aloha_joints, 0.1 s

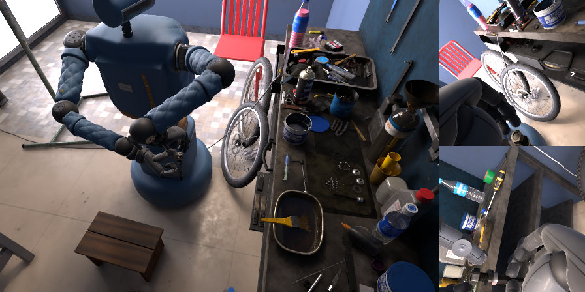R joints 82 -6 -90 71 -86 10 -92, 506 312 87, -42 91 3, 81 39 -44, 0, tips 17 36 107, 24 52 109, 6 45 63, -14 43 56. L joints 132 36 -122 83 128 -115 -159, 508 308 146, 0 0 -100, 94 -33 0, 24, tips 16 -27 123, 25 -67 125, 6 -67 124, -13 -40 67. Torso joints 215. Camera 1057 563 876, -63 -13 -76, -20 98 0
[2.299, 0.626, -2.124, 1.446, 2.231, -2.016, -2.777, 0.25, 0.016, -0.027, 0.123, 0.025, -0.067, 0.125, 0.006, -0.067, 0.124, -0.013, -0.040, 0.067, 1.438, -0.097, -1.570, 1.234, -1.495, 0.174, -1.609, 0.00, 0.017, 0.036, 0.107, 0.024, 0.052, 0.109, 0.006, 0.045, 0.063, -0.014, 0.043, 0.056, 0.215]

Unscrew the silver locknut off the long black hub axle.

[2.299, 0.626, -2.123, 1.446, 2.231, -2.015, -2.775, 0.16, 0.016, -0.031, 0.123, 0.025, -0.062, 0.125, 0.006, -0.063, 0.124, -0.013, -0.040, 0.067, 1.439, -0.097, -1.571, 1.235, -1.495, 0.173, -1.609, 0.00, 0.023, 0.051, 0.102, 0.023, 0.033, 0.090, 0.006, 0.045, 0.063, -0.013, 0.043, 0.056, 0.215]
